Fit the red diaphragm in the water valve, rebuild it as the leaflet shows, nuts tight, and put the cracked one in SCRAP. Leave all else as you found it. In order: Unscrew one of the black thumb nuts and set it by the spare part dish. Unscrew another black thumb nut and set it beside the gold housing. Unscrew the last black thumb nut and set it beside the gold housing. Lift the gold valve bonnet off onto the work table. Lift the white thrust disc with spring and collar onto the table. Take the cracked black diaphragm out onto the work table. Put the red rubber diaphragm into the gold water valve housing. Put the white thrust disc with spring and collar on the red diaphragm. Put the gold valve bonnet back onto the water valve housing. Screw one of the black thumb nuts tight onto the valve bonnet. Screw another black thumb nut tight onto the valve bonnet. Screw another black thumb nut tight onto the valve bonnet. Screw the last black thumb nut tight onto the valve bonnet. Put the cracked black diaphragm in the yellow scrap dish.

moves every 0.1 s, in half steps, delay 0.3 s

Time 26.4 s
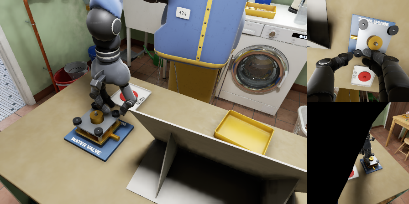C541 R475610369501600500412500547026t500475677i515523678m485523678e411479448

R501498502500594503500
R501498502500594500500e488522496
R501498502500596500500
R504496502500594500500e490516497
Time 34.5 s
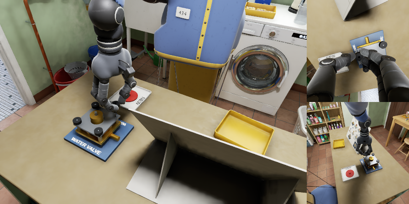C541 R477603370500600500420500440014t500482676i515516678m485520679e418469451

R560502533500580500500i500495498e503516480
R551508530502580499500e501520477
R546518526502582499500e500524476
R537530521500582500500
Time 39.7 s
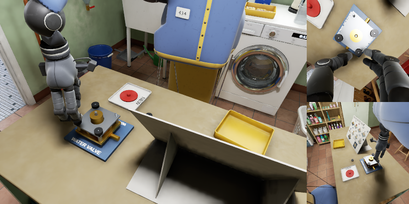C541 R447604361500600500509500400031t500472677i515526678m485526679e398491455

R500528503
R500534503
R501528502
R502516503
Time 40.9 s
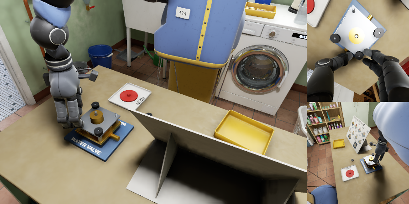C541 R446612361500600500510500400026t500475677i515524679m485524679e396495453

Rt500509497i500493498m500492497e503498498
R504498502500494500500t500506498i500495498m500493498
R502498503500458500500t500504499i500496499m500495499
R501498502500420500500t500505498i500495498m500494498e509488499
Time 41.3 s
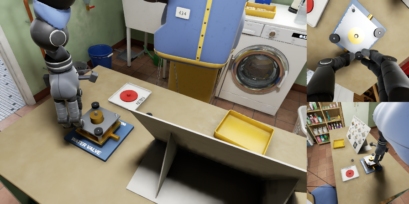C541 R446613361500600500510500400015t500481675i515518677m485520678e396495453

R503498500500404500500t500506498m500492498
R504498502498400501500t500507497i500494497m500492497e512480499
R502498503500398500500i500495498
R502498503500398500500t500508497i500494498m500492497e513480498
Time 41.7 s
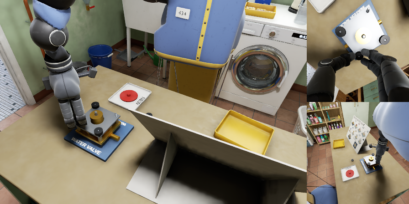C541 R446613361500600500547500412015t500481675i515517677m485519677e397493453

R504500502500400500500i500496499
R504498502500400500500e516480498
R504498502500400500500
R505500504500398500500e518478497
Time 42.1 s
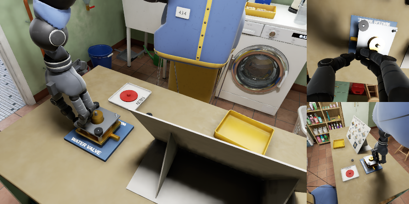C541 R445613361500600500594500467013t500481675i515515676m485519677e400488454

R505500504500398500500
R505498504500400500500e519478496
R503500505500402500500i500499500m500495499
R505500504500402500500e521480495
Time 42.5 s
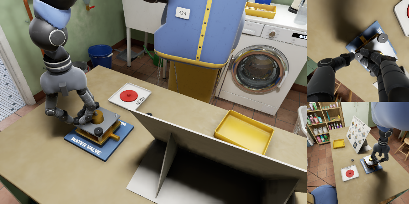C541 R445613360500600500591500540013t500480675i515515676m485518677e404483454

R505500504502398499500
R505500504502400499500e525478494
R503500505500398500500
R505500507500398500500
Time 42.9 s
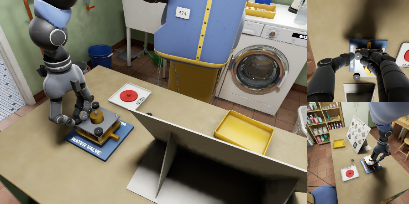C541 R446612360500600500541500591013t500480675i515515676m485517677e409477453

R505500507500402500500e527478490
R503500505500404500500m500497499e532474490
R503500505500404500500t500510497
R503500505502404499500t500506498i500502501m500499499e510498493
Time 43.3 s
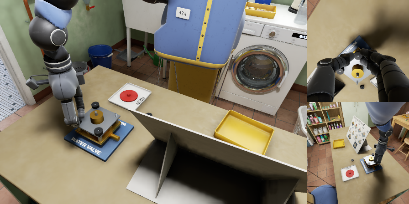C541 R446612360500600500467500594013t500480675i515515676m485516677e415471453

R503502508502404499500t500504499i500502501m500500499e498508494
R502502506500404500500e497508495
R502500506501402502500e498506494
R502500506501402502500e500506493
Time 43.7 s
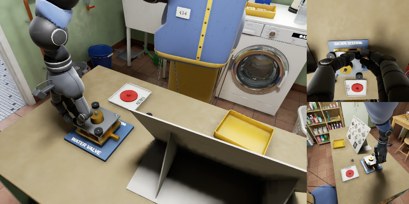C541 R446612360501600500413500550013t500481675i515516677m485517677e420466452

R502502506500404500500e498506494
R502502506500412500500e498506497
R501502504500444500500
hold
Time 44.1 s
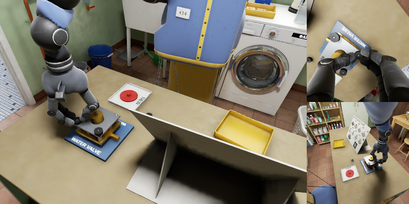C541 R446612360500600500402500480014t500481675i515517677m485517677e420466452

hold
hold
R502498503501500502500t500501499m500499500e490514493
R502496503t500501500m500500501e484520494
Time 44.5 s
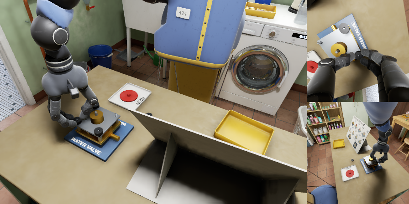C541 R446612360500600500414500449014t500481675i515518677m485518677e420466453

R501494502t500498500i500501500m500501500e482520498
R503490500500508500500t500497500i500503500m500503500e474526501
R503488500500542500500e442558502
R503488500500580500500t500498500i500503500e440566498
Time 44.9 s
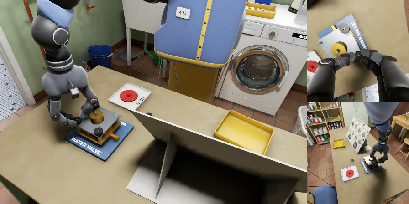C541 R446612360500600500414500449015t500481675i515518677m485518677e418467452

R500492500500596500500t500498501m500502501
R503494498501598502500t500497501i500502501m500502501
R504496499501598502500
R503496500500596500500m500502500e480530497
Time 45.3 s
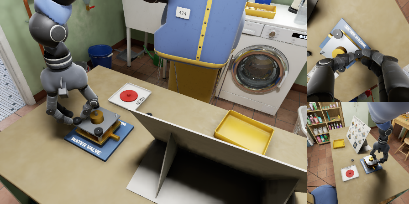C541 R446610360500600500401500487020t500478675i515521677m485521677e409476454

R501498502500596500500i500501500
R501498502500598500500m500501500
R501498502501598502500e484528494
R502496499501596502500
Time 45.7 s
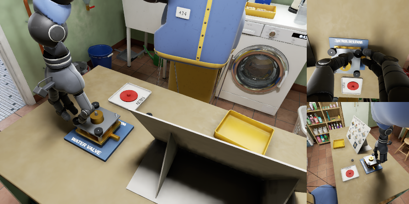C541 R446610360500600500417500556025t500476676i515523678m485523678e404483454

R503496500500598500500
R501498502500596500500e484526499
R500498503500596500500
R501498502501596502500
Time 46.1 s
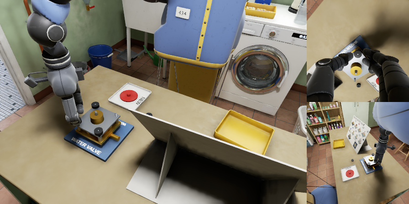C541 R446610360500600500476500597025t500476676i515523678m485523678e400488453

R502498503501596502500e488524496
R504498502501596502500
R504498502500596500500
R502498503500598500500e487524499
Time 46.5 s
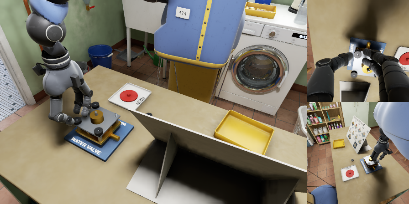C541 R446610360501600500547500588026t500476676i515523678m485523678e397494454

R501496504498598501500
R502496503501596502500
R504498502501596502500e494520495
R504498499500596500500
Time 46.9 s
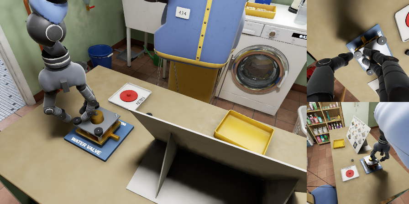C541 R446610360501600500594500534026t500476676i515523678m485523678e394498454

R504498502500598500500e493518497
R502498503500596500500
R505496504500596500500
R504498502500598500500e494520495
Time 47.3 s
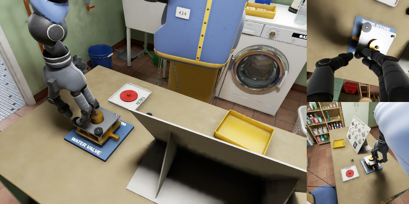C541 R446610361500600500593500463026t500476676i515523678m485523678e393502453

R503502500501594502500e507492495
R506504501501588502500e509486496
R506504501500580500500
R504502502500550500500
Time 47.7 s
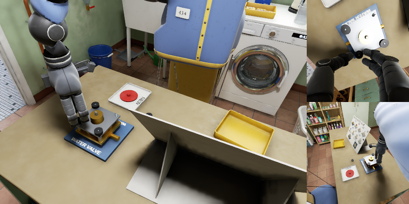C541 R446610361500600500544500410026t500476676i515523678m485523678e391505453

R501500502500518500500
hold
hold
R504502502t500503500i500496500m500496500e503494500
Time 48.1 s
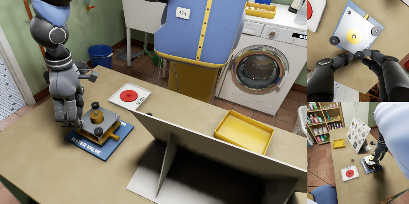C541 R446611361500600500499500400026t500476676i515523678m485523678e392505452

R503506500t500509500i500495500m500490500e506486501
R503504500i500495500m500495500
Rt500504500i500495500m500501500
Rt500499500i500495500
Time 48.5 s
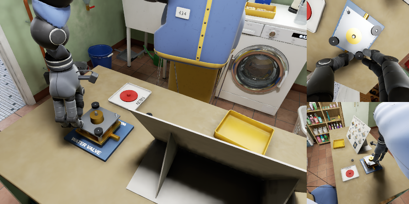C541 R446612361500600500499500400022t500477676i515522678m485522678e392504452

R503500500500492500500t500503499i500498499m500496499
R501500502500460500500t500508497i500496498m500491498
R501498502500424500500t500512496i500493497m500488497e502492503
R501498502500406500500t500513495i500492497
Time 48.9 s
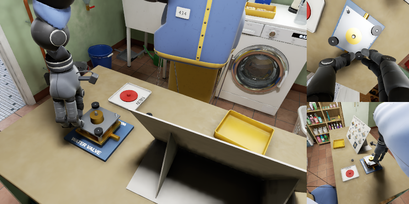C541 R446613361500600500499500400017t500480677i515518679m485521678e393502452

R501498502500402500500e507484503
R503498500500402500500
R503498500500404500500m500489496e507482503
R503498500499404498500i500494498
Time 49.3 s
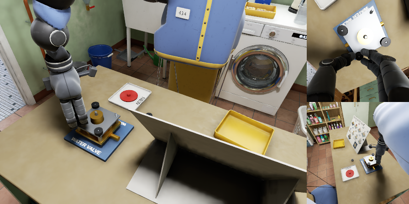C541 R446613361500600500553500415013t500482676i515517678m485519678e394500453

R503498500499404498500e508484501
R506498501500402500500
R506498501500402500500
R506498501500402500500e512482496
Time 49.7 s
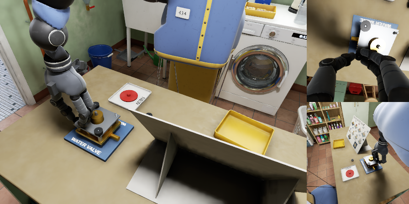C541 R445613361500600500596500472013t500482676i515516677m485519678e396496453

R506498501500402500500
R507498503500402500500e513480498
R507500503500404500500
R507500503500404500500e516480498
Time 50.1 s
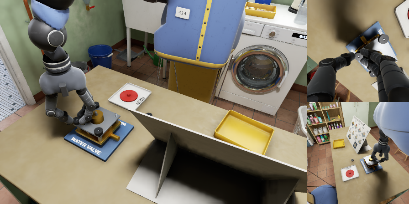C541 R445613360500600500590500543013t500481677i515515677m485518678e399491453

R507498503500402500500
R506498505500402500500t500513495i500496498m500492497
R506500505502402499500e516478498
R506500505502402499500e521476495
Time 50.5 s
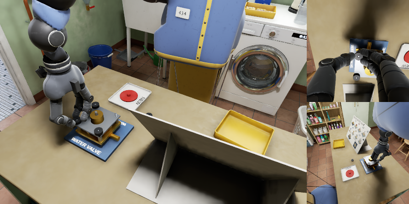C541 R445613360500600500539500592013t500481677i515515677m485518678e402486453

R506498505500402500500e521478495
R506498505500400500500e521478495
R505498507500398500500e524476495
R505498507500400500500e525476494
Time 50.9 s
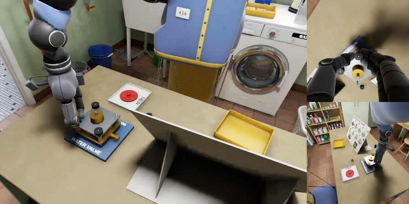C541 R446613359500600500466500594013t500481677i515515677m485518678e407480453

R505498507500398500500e525478494
R505498507500398500500e527478493
R503500508502398499500e530478494
R502498506501400502500
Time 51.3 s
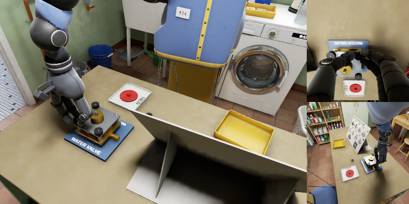C541 R446613359500600500411500546013t500481676i515516677m485518678e412474452

R500498507500402500500
R500498507500424500500e508494494
R499500506500464500500
hold
